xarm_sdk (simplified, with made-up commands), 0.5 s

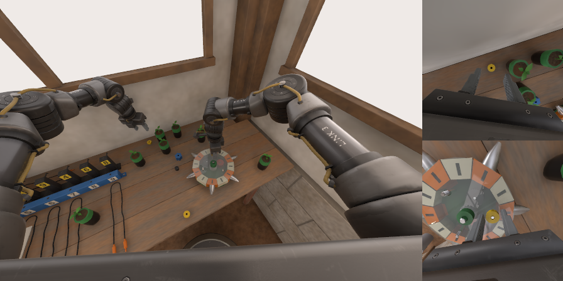R 553 -39 907, 0 0 -100, 100 8 0, 36. L 701 358 964, 24 -2 -97, -11 -99 0, 50. Base. Head -3 50. Camera 127 -3 1522, 64 -3 -77, -5 -100 0
right.set_servo_cartesian([552.7, -38.9, 907.3, -179.9, 0.1, 94.4])
right.set_gripper_position(276)
left.set_servo_cartesian([700.8, 357.8, 963.6, -179.8, -14.2, -6.1])
left.set_gripper_position(389)
base.move(0.0, 0.0, 0.0)
head.move(-2.7, 50.0)

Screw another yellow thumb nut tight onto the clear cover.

right.set_servo_cartesian([553.1, -38.9, 907.1, -180.0, -0.1, 164.0])
left.set_servo_cartesian([700.8, 358.0, 963.7, -179.8, -14.2, -6.1])
head.move(-2.6, 50.0)
